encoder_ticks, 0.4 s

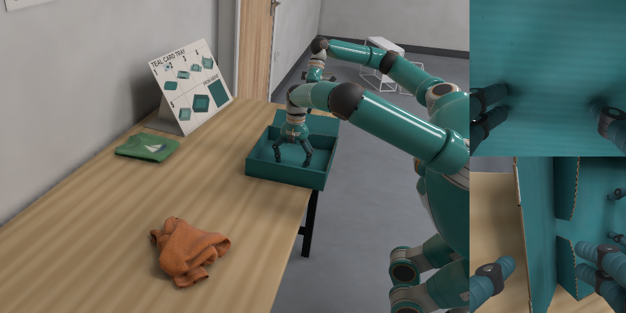R joints 100 85 -51 91 121 -85 -55, 545 -257 919, 1 51 -86, 3 86 51, 54, tips 0 -38 145, 12 32 146, -12 33 147. L joints 143 34 -111 78 -58 69 60, 553 -15 819, -1 0 -100, 100 -3 -1, 74, tips 0 46 145, 12 -45 147, -12 -45 147. Torso joints 323. Base. Camera 383 1286 1548, 24 -84 -48, -96 -29 3
3185,3020,1462,3080,3429,1078,1418,54,0,-38,145,12,32,146,-12,33,147,3677,2435,782,2930,1391,2833,2732,74,0,46,145,12,-45,147,-12,-45,147,323,0,0,2048

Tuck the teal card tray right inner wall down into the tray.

3116,3065,1491,3010,3494,1064,1296,50,0,-35,145,12,33,146,-12,33,147,3676,2433,777,2936,1383,2821,2741,73,0,46,146,12,-44,147,-12,-44,147,323,0,0,2048
